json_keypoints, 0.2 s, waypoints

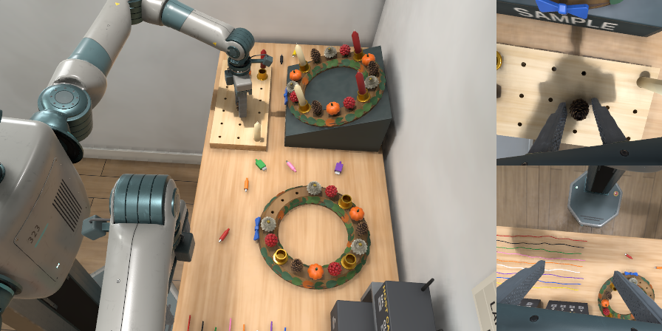R 412 -101 378, 0 0 -100, 0 100 0, 128. L 411 606 49, 0 -1 -100, 35 -94 1, 47. Base. Camera 578 -341 1091, -9 57 -82, 99 14 -1
{"right": {"points": [412.6, -100.8, 497.7, 412.4, -175.0, 377.8, 412.3, -27.0, 377.6]}, "left": {"points": [411.3, 606.7, 168.7, 423.3, 574.7, 48.8, 399.6, 637.5, 48.5]}, "base": [0.0, 0.0, 0.000]}

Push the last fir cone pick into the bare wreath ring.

{"right": {"points": [412.5, -101.0, 497.7, 412.2, -175.0, 377.8, 412.1, -27.0, 377.7]}, "left": {"points": [411.6, 606.7, 169.3, 422.4, 577.3, 49.5, 400.8, 634.5, 49.1]}, "base": [-0.2, 0.2, 0.000]}
